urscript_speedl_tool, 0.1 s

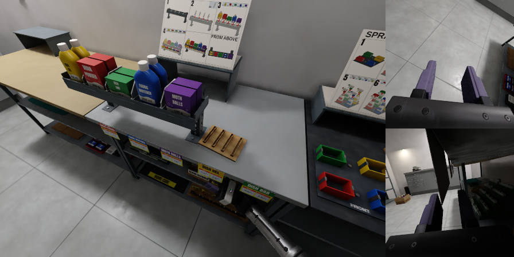R 76 641 306, -85 -34 40, 42 0 91, 28. L -757 546 -35, -87 46 14, 9 -13 99, 44. Base. Head 6 46. Camera 1349, 0 72 70, 100 0 0

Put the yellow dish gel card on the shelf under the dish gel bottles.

speedl(in_tool([0.059, 0.001, 0.023, 0.00, 0.00, 0.00]), a=5) # right
rq_move(178) # right
speedl(in_tool([0.000, 0.000, 0.000, 0.00, 0.00, 0.00]), a=5) # left
rq_move(135) # left
set_base([0.000, 0.000, 0.00])
set_head([0.00, 0.00])
